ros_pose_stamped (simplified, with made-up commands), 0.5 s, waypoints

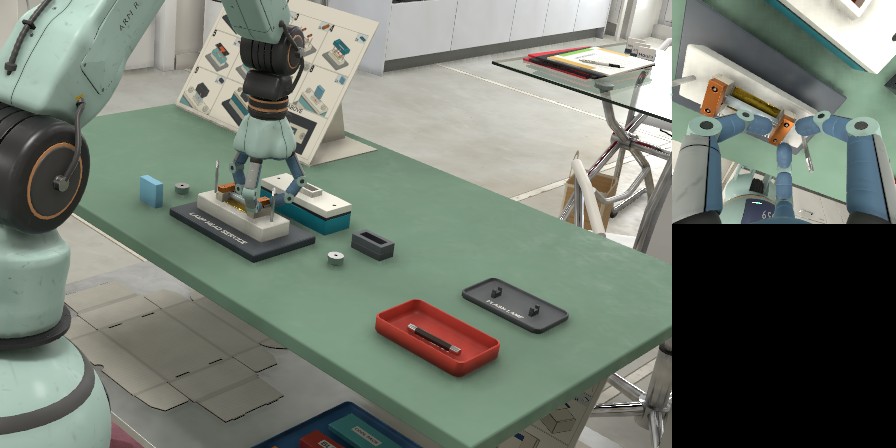R 466 158 36, 1 0 -100, 0 -100 0, 29, tips 0 -23 132, 19 11 132, -19 11 132. Base. Camera -503 -867 629, 68 61 -40, 70 -71 10
pose: {position: {x: 0.4661, y: 0.1583, z: 0.0358}, orientation: {x: -1.000, y: -0.001, z: -0.004, w: 0.002}}
gripper: {position: 0.0286}
thumb: {thumb_x: 0.0000, thumb_y: -0.0230, thumb_z: 0.1324}
index: {index_x: 0.0188, index_y: 0.0115, index_z: 0.1322}
middle: {middle_x: -0.0188, middle_y: 0.0113, middle_z: 0.1322}
base: {forward: 0.0000, left: 0.0000, turn_left: 0.000}

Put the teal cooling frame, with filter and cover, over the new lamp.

pose: {position: {x: 0.4653, y: 0.1583, z: 0.1052}, orientation: {x: -1.000, y: -0.001, z: -0.004, w: 0.002}}
gripper: {position: 0.0291}
thumb: {thumb_x: 0.0000, thumb_y: -0.0228, thumb_z: 0.1324}
index: {index_x: 0.0191, index_y: 0.0118, index_z: 0.1320}
middle: {middle_x: -0.0191, middle_y: 0.0116, middle_z: 0.1319}
base: {forward: 0.0000, left: -0.0002, turn_left: 0.000}
